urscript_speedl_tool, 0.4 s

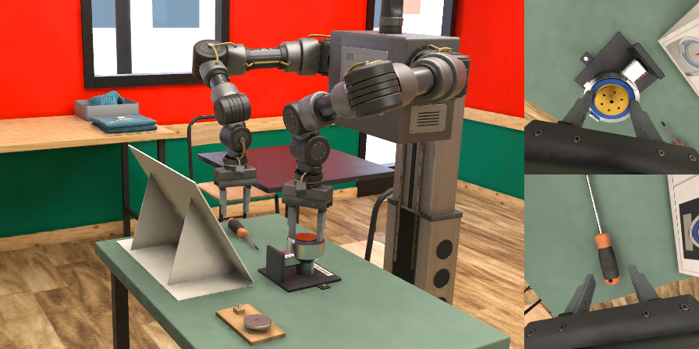R -64 575 1826, 0 100 0, -92 0 -39, 56. L 116 537 1524, 0 100 0, -88 0 47, 60. Base. Camera 642, 1 25 97, 100 -2 0

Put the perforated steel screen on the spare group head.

speedl(in_tool([0.000, 0.000, 0.000, 0.00, 0.00, 0.00]), a=5) # right
rq_move(126) # right
speedl(in_tool([0.110, -0.010, -0.087, 0.01, 0.00, 0.00]), a=5) # left
rq_move(83) # left
set_base([0.000, 0.000, 0.000])
